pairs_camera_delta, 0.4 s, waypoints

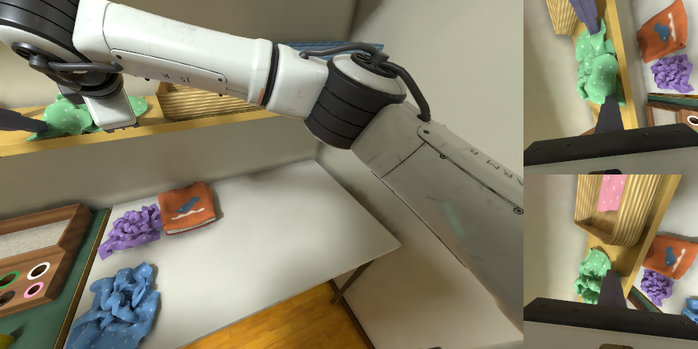R -302 -134 392, -43 1 90, 31 94 14, 0. L -450 -96 345, -20 -7 98, 14 99 10, 0. Base. Head -12 40. Camera 1377, 0 -77 -64

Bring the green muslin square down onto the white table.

R: position x=+8 y=+13 z=-14 rotation rx=-0.3 ry=+0.1 rz=-0.2 | L: position x=+5 y=+11 z=-10 rotation rx=-0.5 ry=+0.1 rz=+0.0 | base forward=+0 left=+0 turn_left=+0.0
